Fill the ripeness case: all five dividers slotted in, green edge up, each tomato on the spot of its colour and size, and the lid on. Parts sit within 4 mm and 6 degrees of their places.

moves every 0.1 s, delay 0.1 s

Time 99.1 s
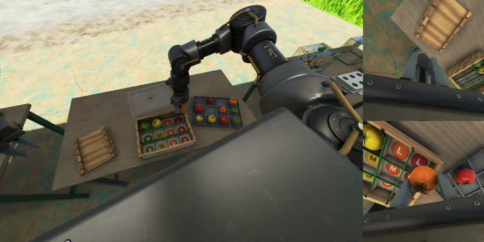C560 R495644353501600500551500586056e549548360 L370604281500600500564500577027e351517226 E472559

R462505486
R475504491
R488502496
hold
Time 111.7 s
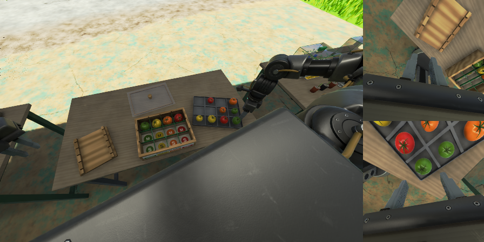C560 R590649348500600500549500587069e634552316 L370604281500600500564500577027e351517225 E472559

hold
R500509500
R500518500
R499527500
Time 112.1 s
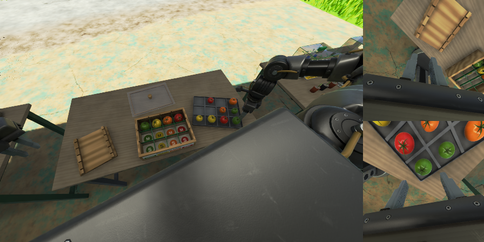C560 R590651348500600500549500587069e633552317 L370604281500600500564500577027e351517226 E472559

R499531500
R499533500
R501532499
R501527500
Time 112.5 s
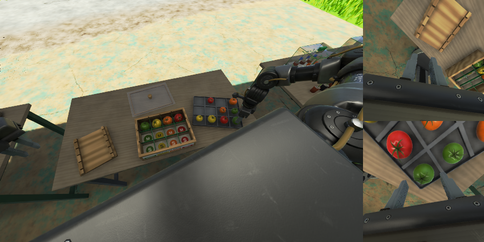C560 R589664348500600499549501587069e630554322 L370604281500600500564500577027e351517225 E472559

R500520500
R499511500501500500500
hold
hold
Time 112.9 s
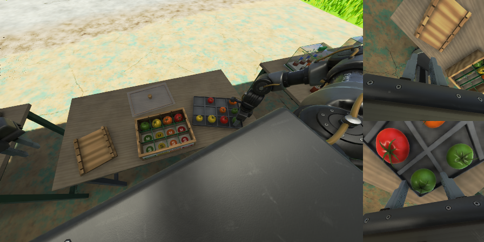C560 R589671348500600500549500587069e627557326 L370604281500600500564500577027e351517225 E472559

R500499499500500500478
hold
hold
hold
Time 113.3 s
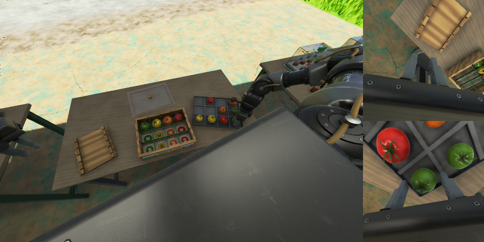C560 R589671348500600500549500587055e627557326 L370604281500600500564500577027e351517225 E472559

hold
hold
hold
R500500500500500500496
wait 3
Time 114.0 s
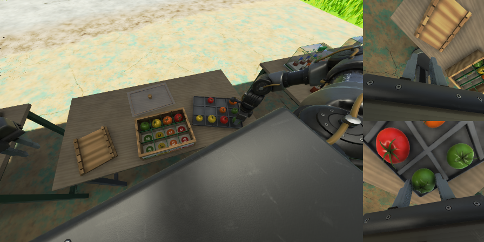C560 R589671348500600500549500587048e627557326 L370604281500600500564500577027e351517225 E472559

R500494500
R500488500
R500479500
R499471500
R495460498
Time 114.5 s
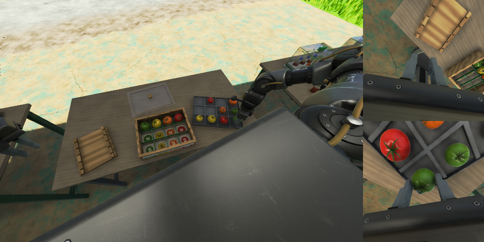C560 R589667348500600500549500587048e628556324 L370604281500600500564500577027e351517225 E472559

R487454497
R472458494
R459469492
R448482490
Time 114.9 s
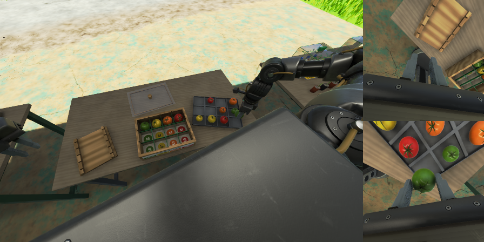C560 R582649346500600501549500587048e629552323 L369604281500600500564500577027e351517226 E472559

R444493489
R443499488
R443500488
R443500487
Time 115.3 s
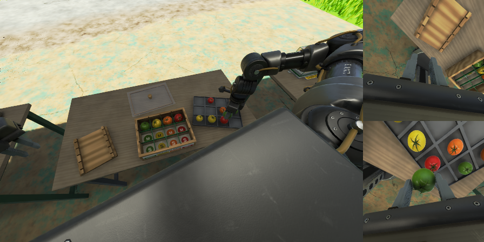C560 R563645342501600500549499587048e617552336 L370604281500600500564500577027e351517225 E472559

R443499487e439501537
R443499488e435498533
R443499488e430492529
R443500488e428492523
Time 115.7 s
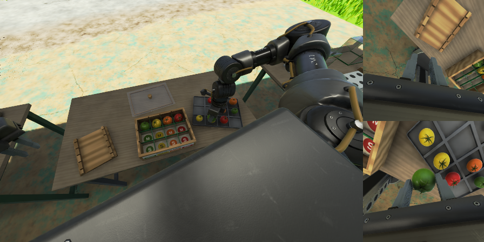C560 R540645338500600500549500587048e593553351 L370604281500600500564500577027e351517225 E472560

R444500488e431497516
R443499488e434500511
R444500488e435501505
R444499488
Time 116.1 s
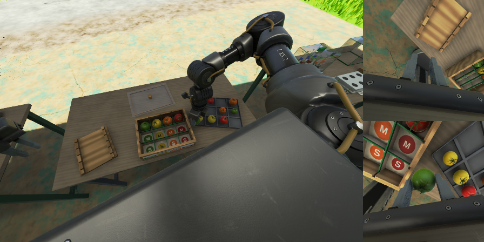C560 R517646333500600500549500587048e564551359 L370605281500600500564500577027e351517226 E472559

R442499488
R443500487e441501493
R444500488e441491489
R444499488e442489485
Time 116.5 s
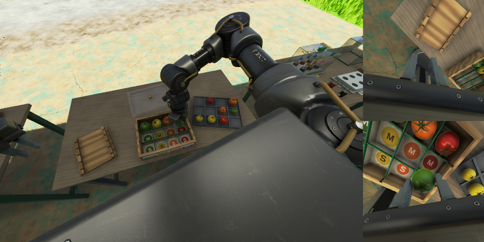C560 R491646328501600500549500587048e533550357 L370605281500600500564500577027e351517225 E472559

R443499488e445494483
R444500487e450501481
R444501488e452502478
R446503489
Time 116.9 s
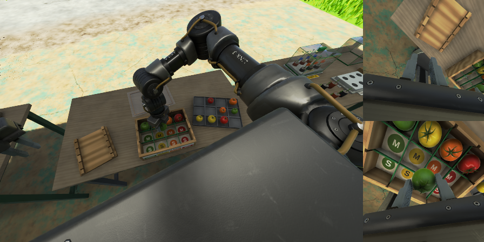C560 R468646324501600500549500587048e512549350 L370605281500600500564500577027e351517226 E472559

R451504490
R463505492
R476504495
R489503498
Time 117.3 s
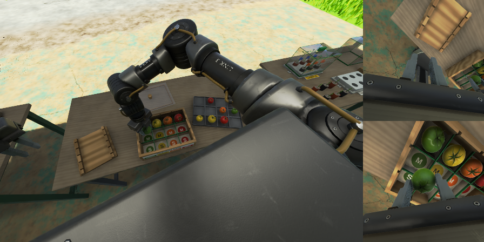C560 R451647320501600500549500587048e500551343 L370605281500600500564500577027e351517226 E472559

hold
hold
hold
hold
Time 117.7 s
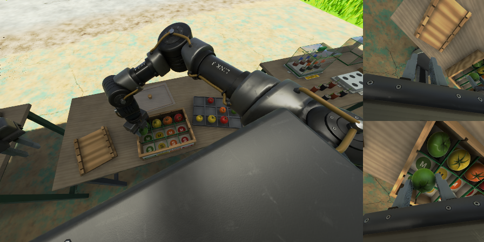C560 R448648320500600500549500587048e498552341 L370605281500600500564500577027e351517225 E472559

R500508500500501500500
R501518500
R501528500
R501532500
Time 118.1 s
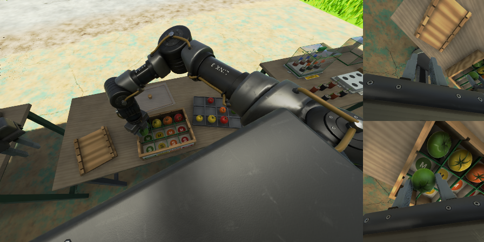C560 R448653320500600500549500587048e497557341 L370605281500600500564500577027e351517226 E472559

R500533500
R500530500
R500524500
R501517500500500501505
